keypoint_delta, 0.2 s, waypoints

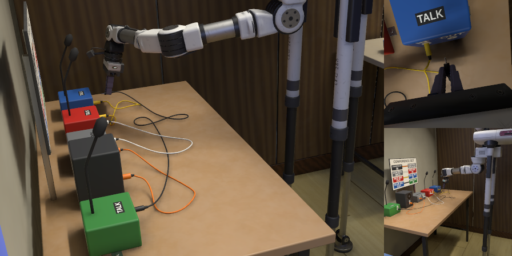R -359 637 1816, -23 97 -10, -32 2 95, 11. Base. Camera 703, -2 41 91, 100 5 0

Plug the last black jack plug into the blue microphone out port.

R481516504495501512503500491 B500500500
